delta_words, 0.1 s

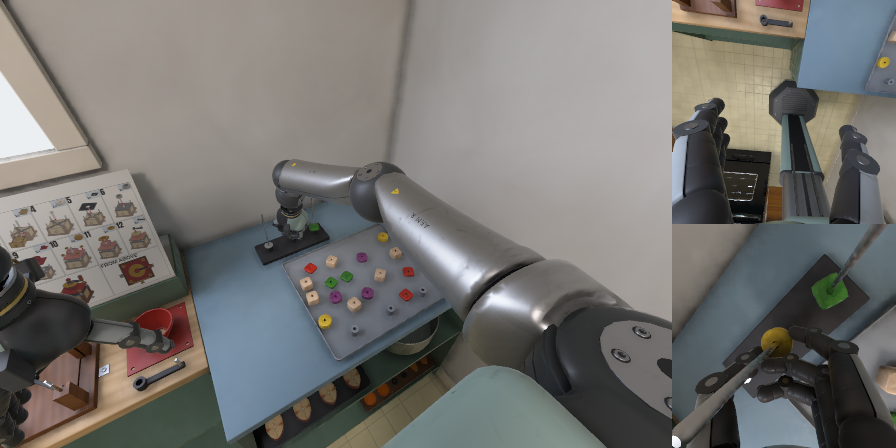R -143 652 684, -10 93 35, 97 17 -17, 0, tips 0 -31 145, 23 14 147, 0 -15 123, -23 -20 110. L -289 362 129, 0 100 0, 85 0 53, 126, tips 0 76 145, 23 -74 147, 0 -74 147, -23 -74 147. Base. Head -32 42. Camera 726, 0 67 74, 100 0 0

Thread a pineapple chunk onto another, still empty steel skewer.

R right 2 down 14 tipaway 0 open 1t500502500i500497499m500500500r500500500 L right 0 B500500500
